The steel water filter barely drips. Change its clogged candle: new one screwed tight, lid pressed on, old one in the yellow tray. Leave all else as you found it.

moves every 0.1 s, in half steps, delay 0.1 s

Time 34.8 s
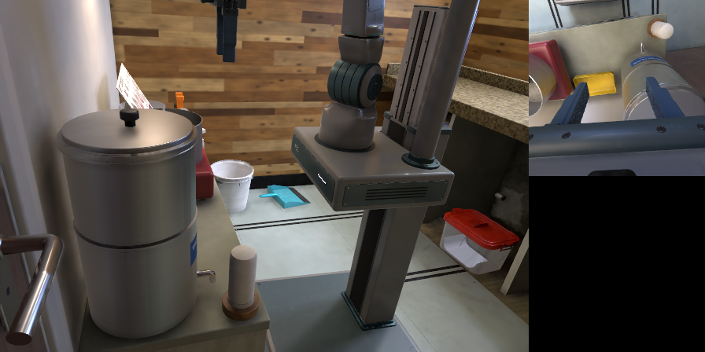C526 R483533422501600501524501403070e549457480

R435500430499496502500
R432502427e442530430
R433502429499498502500
R435504427499496502500
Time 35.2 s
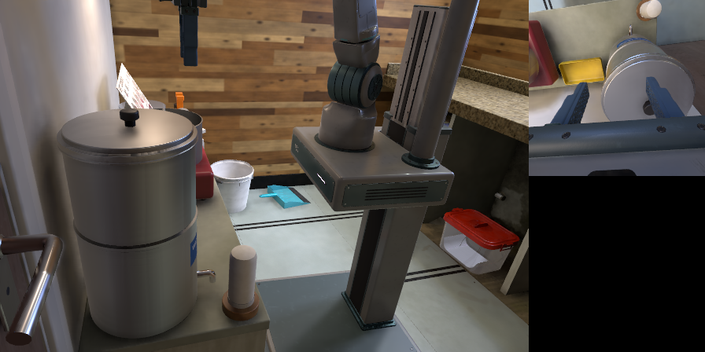C526 R468533407500600501526500403070e536462466

R435506430
R437508434500498500500
R450512446499498502500
R467514463499496502500
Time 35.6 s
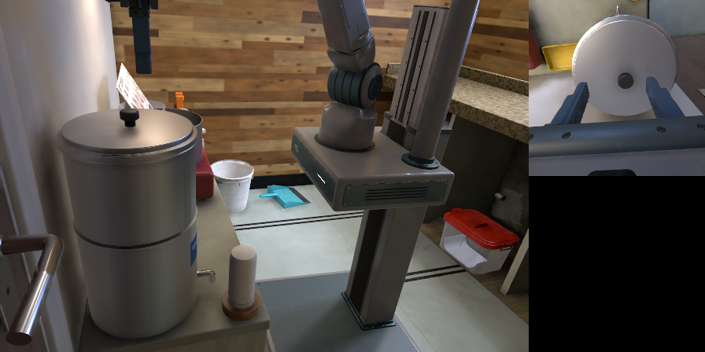C526 R454535391500600501528501404070e520475449

R485508484
R494502495
hold
hold
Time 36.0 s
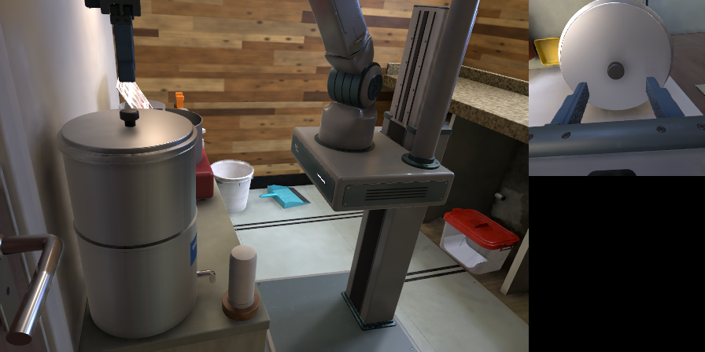C526 R452536388500600500529500404070e518478447

hold
hold
R499526502500500500485
R496554502
R496570502
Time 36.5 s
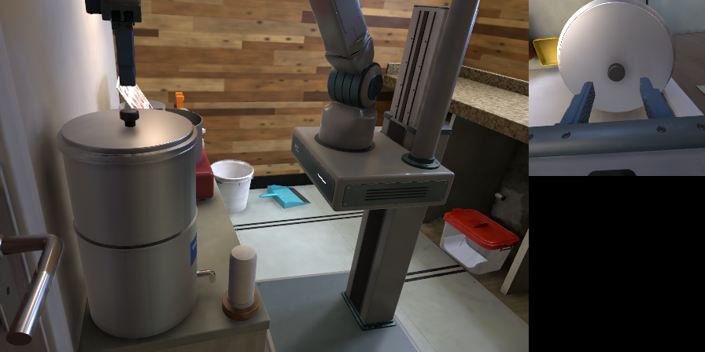C526 R452540389500600500529500404055e518478447

R497570500
R500554500
R500536500
R500518500
